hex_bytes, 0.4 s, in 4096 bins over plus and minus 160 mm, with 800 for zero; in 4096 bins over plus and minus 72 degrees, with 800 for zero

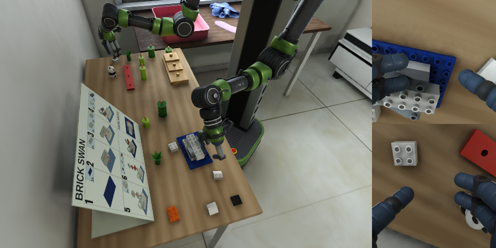R -396 632 1045, 0 100 0, 79 0 -61, 43, tips 0 -31 145, 12 30 147, -12 30 147. L 107 672 437, -1 100 1, 48 1 -87, 48, tips 0 33 132, 12 -33 133, -12 -32 131. Base. Camera 1464, 2 76 65, 100 -2 0

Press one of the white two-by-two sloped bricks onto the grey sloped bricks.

8058007FE800800800A778008008008008008008008008007FC8036DF8017F07D9A7F80081D7FD8007F57EF8007E6809800800800
